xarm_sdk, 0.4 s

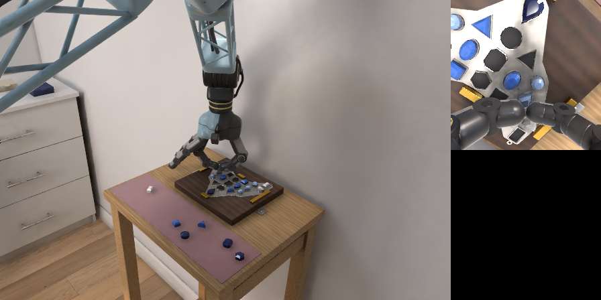R 838 125 919, 1 0 -100, -46 89 0, 1, tips 0 -13 158, 30 124 157, 0 10 160, -30 124 157. Camera 155 -405 1449, 70 53 -48, 61 -79 3
arm.set_servo_cartesian([838.4, 125.4, 919.4, -179.7, 0.2, -152.5])
arm.set_gripper_position(3)
arm.move_thumb(0.0, -13.3, 157.8)
arm.move_index(30.3, 124.4, 156.8)
arm.move_middle(0.0, 10.5, 160.2)
arm.move_ring(-30.3, 124.3, 157.3)

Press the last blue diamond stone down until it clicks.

arm.set_servo_cartesian([839.4, 124.8, 908.7, -179.8, 0.2, -152.5])
arm.set_gripper_position(0)
arm.move_thumb(0.0, -11.0, 157.0)
arm.move_index(30.3, 121.9, 159.8)
arm.move_middle(0.0, 5.9, 158.6)
arm.move_ring(-30.3, 121.8, 159.3)
